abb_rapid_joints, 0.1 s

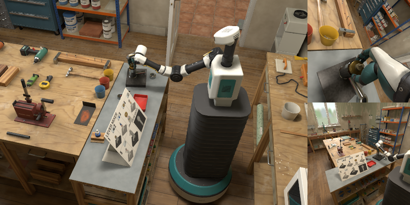R joints 48 8 71 -21 -92 43, 614 -377 139, -1 0 -100, 60 -80 -1, 41, tips 16 18 124, 24 75 125, 5 74 125, -9 40 62, -21 39 56. Torso joints 371. Base. Camera 431 1444 1607, 0 -70 -72, -100 -3 2
MoveAbsJ [47.6,8.3,71.1,-21.0,-92.0,42.6], vmax, fine, tool0;
g_MoveTo 41.3;
Set_thumb [16.0,18.4,124.2];
Set_index [24.1,75.2,125.3];
Set_middle [5.3,74.3,124.9];
Set_ring [-9.5,40.3,62.0];
Set_little [-20.7,39.5,55.7];
Set_torso [371.1];
Set_base [0.0,0.0,0.0];

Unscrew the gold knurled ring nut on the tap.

MoveAbsJ [43.7,15.2,80.3,1.6,-88.2,16.9], vmax, fine, tool0;
g_MoveTo 26.7;
Set_thumb [15.9,39.8,119.7];
Set_index [22.5,64.6,123.3];
Set_middle [6.3,64.2,122.4];
Set_ring [-9.5,40.3,59.3];
Set_little [-20.7,39.5,53.8];
Set_base [0.1,-0.1,0.0];
